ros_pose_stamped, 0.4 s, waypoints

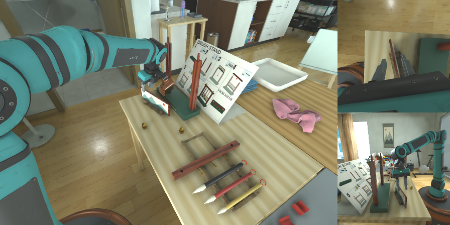R 733 251 105, 3 34 -94, 100 -10 0, 40. Camera 250 -283 571, 58 47 -67, 62 -78 -1
pose: {position: {x: 0.7330, y: 0.2511, z: 0.1053}, orientation: {x: -0.730, y: -0.661, z: -0.129, w: 0.118}}
gripper: {position: 0.0397}

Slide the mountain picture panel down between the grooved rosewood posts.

pose: {position: {x: 0.7335, y: 0.2558, z: 0.0766}, orientation: {x: -0.730, y: -0.660, z: -0.129, w: 0.118}}
